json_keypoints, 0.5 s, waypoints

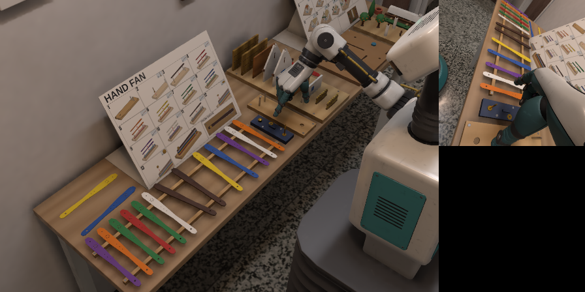R 446 -310 899, -2 2 -100, 30 95 1, 72, tips 15 -12 123, 16 105 124, 6 44 74, -10 40 66, -21 39 60. Base. Camera -102 678 1866, 45 -53 -72, -77 -64 0
{"arm": {"points": [448.5, -312.2, 1019.4, 432.4, -353.7, 898.8, 459.8, -266.1, 900.0], "thumb": [15.1, -12.3, 123.0], "index": [15.6, 105.5, 123.8], "middle": [5.9, 43.5, 74.2], "ring": [-10.2, 40.3, 65.9], "little": [-21.5, 39.4, 59.6]}, "base": [0.0, 0.0, 0.000]}

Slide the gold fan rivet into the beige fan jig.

{"arm": {"points": [448.8, -296.1, 1015.1, 441.9, -332.8, 892.2, 458.3, -242.9, 898.5], "thumb": [14.9, -12.0, 123.1], "index": [15.7, 105.6, 124.2], "middle": [5.8, 43.2, 74.9], "ring": [-10.2, 39.6, 65.9], "little": [-21.2, 39.4, 59.7]}}
